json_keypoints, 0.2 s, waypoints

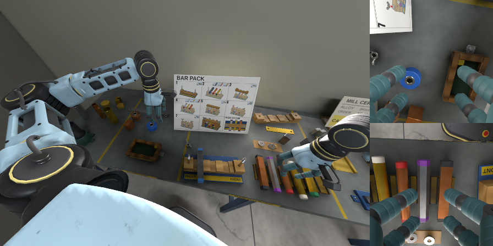R 432 -207 144, 0 1 -100, -33 94 1, 28, tips 19 -23 131, 19 22 131, -19 22 131, -19 -22 131. L 402 330 181, 0 0 -100, -90 -43 0, 57, tips 19 37 131, 19 -36 131, -19 -37 131, -19 37 131. Base. Head 29 50. Camera 121 38 578, 56 31 -76, 48 -88 0
{"right": {"points": [432.2, -207.3, 263.9, 439.9, -229.4, 143.7, 423.7, -183.8, 144.0], "thumb": [18.7, -22.8, 131.3], "index": [18.6, 21.8, 131.0], "middle": [-18.6, 22.1, 131.0], "ring": [-18.6, -22.0, 130.7]}, "left": {"points": [401.9, 330.2, 301.3, 367.4, 313.5, 181.3, 436.8, 346.6, 181.4], "thumb": [18.6, 36.8, 131.2], "index": [18.6, -36.3, 131.1], "middle": [-18.6, -36.5, 131.1], "ring": [-18.6, 36.7, 131.0]}, "base": [0.0, 0.0, 0.000], "head": [0.504, 0.867]}

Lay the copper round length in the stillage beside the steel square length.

{"right": {"points": [448.9, -260.1, 235.4, 456.4, -283.4, 115.5, 441.4, -237.5, 115.4], "thumb": [18.7, -22.7, 131.4], "index": [18.6, 21.9, 131.0], "middle": [-18.6, 21.7, 130.9], "ring": [-18.6, -21.4, 130.6]}, "left": {"points": [401.9, 330.0, 301.3, 367.2, 313.5, 181.2, 437.0, 346.8, 181.3], "index": [18.6, -37.3, 131.1], "middle": [-18.6, -37.5, 131.1], "ring": [-18.6, 37.4, 131.0]}, "base": [0.2, 0.2, 0.000]}
